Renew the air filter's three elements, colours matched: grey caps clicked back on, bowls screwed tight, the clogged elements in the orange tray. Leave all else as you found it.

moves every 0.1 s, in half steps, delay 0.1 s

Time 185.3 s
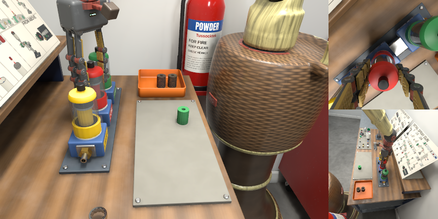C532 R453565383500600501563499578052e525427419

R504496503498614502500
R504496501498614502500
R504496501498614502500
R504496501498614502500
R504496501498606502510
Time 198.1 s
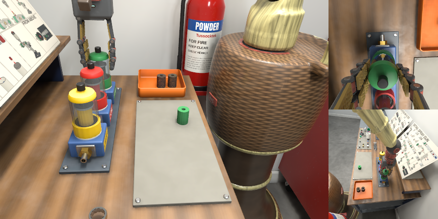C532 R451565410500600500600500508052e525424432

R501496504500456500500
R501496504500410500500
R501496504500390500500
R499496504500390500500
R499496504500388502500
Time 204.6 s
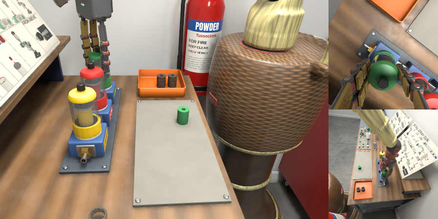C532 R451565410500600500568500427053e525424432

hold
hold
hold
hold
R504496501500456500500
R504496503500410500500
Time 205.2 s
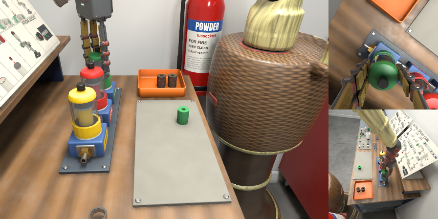C532 R451565410500600500568500427053e526424432

R504496503500388500500
R504496503500386500500
R502496502500386500500
R502496502500386500500
R501496504502386500500
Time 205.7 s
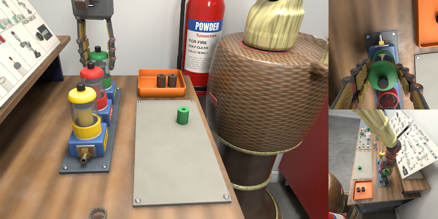C532 R451565410500600500599500510053e526424432

R501496504502386502500
R499496504500386502500
R499496504500386500500
R499496504500386502500
R498496502500386502500
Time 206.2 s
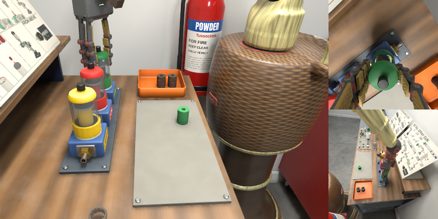C532 R451565410500600500542500591053e525424432

R498496502500388502500
R498496502500388502500
R498496502500386502500
R498496500500386502500
R498496500500386502500
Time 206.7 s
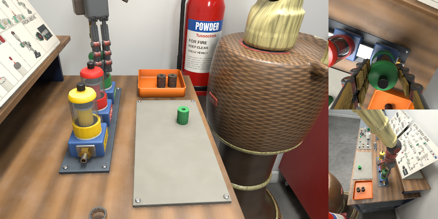C532 R451565411501600500444501583053e525424432

R498496500500386502500
R498496498500386502500
R498496498500386502500
R498496498500386502500
R500496498500386502500
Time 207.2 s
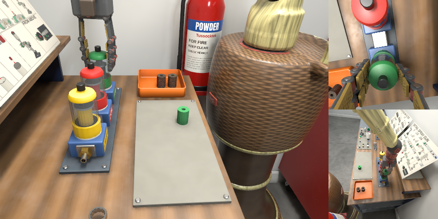C532 R451565411501600500400501495053e525424432

R500496498500388502500
R500496498500388502500
R502498498500386502500
R502498498498394502510
R502498498498432502508
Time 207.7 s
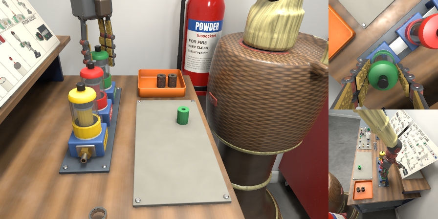C532 R451565411501600501453501412053e525424432

R502498498498474502500
hold
hold
hold
R502496502500508502500
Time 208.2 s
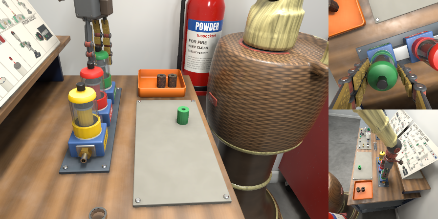C532 R451565410501600500481500402061e525424432

R502496502500546500500
R502496502500586500500
R501496504498610500500
R501496504498614500500
R501496504500614500500
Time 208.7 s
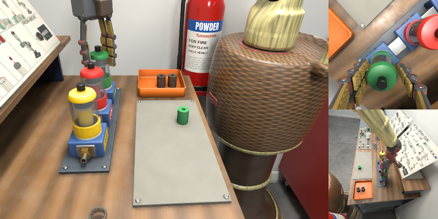C532 R451565410500600500435500424061e526424432

R500498502500612500500
R502498502500612500500
R502498502498614500500
R502496502498614500500
R501496504498614500500
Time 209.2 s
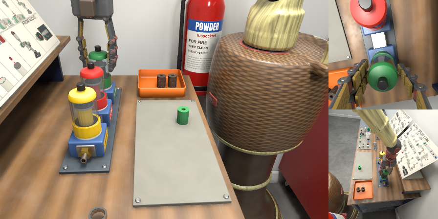C532 R451565410500600500401500517061e526424432

R501496504500614500500
R504498503500614498500
R504498501498612500500
R502496502498612500500
R501496504498614500500
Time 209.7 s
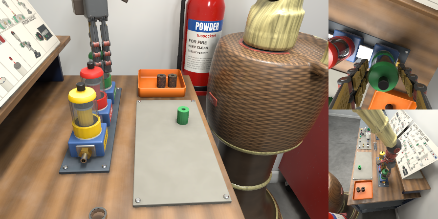C532 R451565410500600500464500593061e526424432

R502496502500614500500
R504498503500612500500
R502496500498612500500
R502496502498614500500
R502496502498614500500
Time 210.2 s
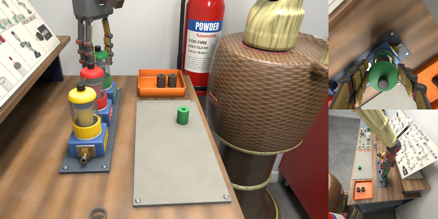C532 R451565410500600500561500579061e526424432

R502498502498614500500
R502498500498614500500
R502496500500612500500
R502496500500612500500
R502496502498614500500
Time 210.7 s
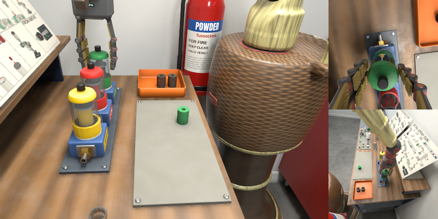C532 R451565410500600500599500489061e526424432

R502498502498606500500
R502496502498568500500
R502496502500526500500
hold
R502498502500498500481
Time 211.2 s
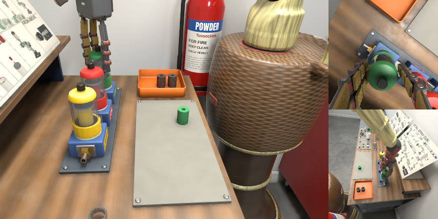C532 R451565410500600500567500426061e526424432

hold
hold
hold
hold
hold
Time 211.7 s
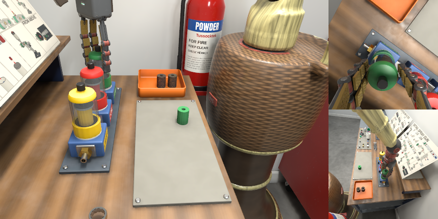C532 R451565410500600500568500426059e526424432

hold
hold
hold
hold
hold
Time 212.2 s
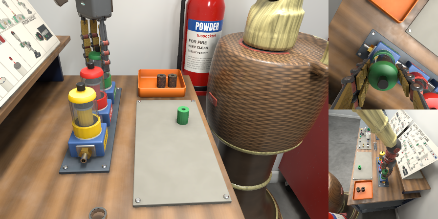C532 R451565410500600500568500426052e526424432

hold
R502496500500456500500
R502496502500410500500
R502496502500388500500
R502496502500386500500
R502496502502386500500
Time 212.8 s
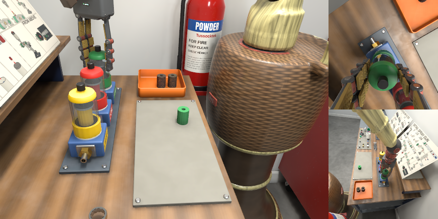C532 R451565410500600500595500469052e526424432

R502496502502386502500
R502496502500386502500
R499496504500386502500
R499496504500386502500
R500496502500388502500
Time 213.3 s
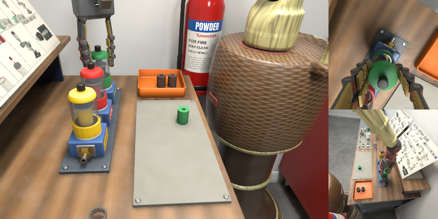C532 R451565410500600500575500566052e526424432

R500496502500388502500
R498496502500386502500
R498496502500386502500
R498496502500386502500
R498496500500386502500
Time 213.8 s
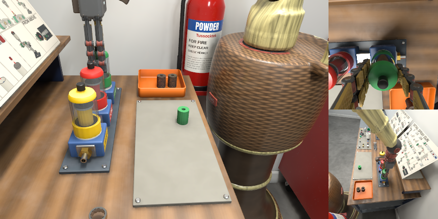C532 R451565411501600500482500598052e525424432

R498496500500386502500
R498498500500386502500
R498498500500386502500
R498498498500388502500
R498498498500388502500
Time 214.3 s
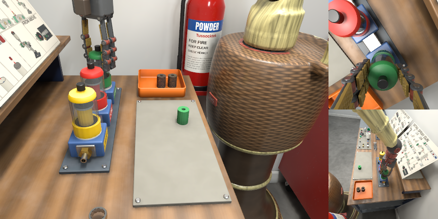C532 R451565411501600500406501535052e525424432

R500498498500386502500
R500498498500386502500
R500498498500386502500
R502498498500386502500
R502498498500386502500
